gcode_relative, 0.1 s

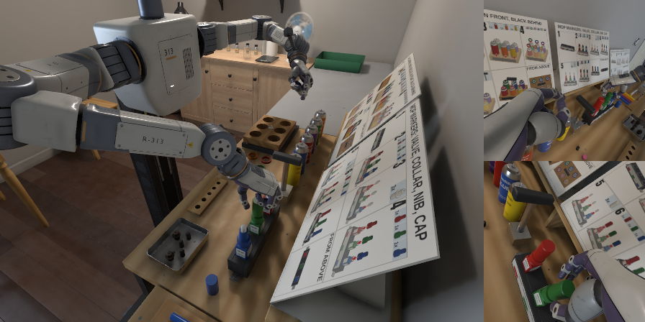R 519 -236 146, -3 -3 -100, 79 61 -5, 36, tips 15 21 124, 24 72 125, 6 72 125, -10 40 66, -21 39 60. L 455 154 284, -26 -72 -64, -94 34 0, 0, tips 33 -78 95, 28 -110 121, 5 -40 64, -9 -38 59, -22 -37 55. Base. Camera 684 -635 601, -37 71 -60, 89 46 -1

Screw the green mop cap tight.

T1 G91 G1 X-0.3 Y0.3 Z0.4 A0.1 B0.0 C7.3 S36.2
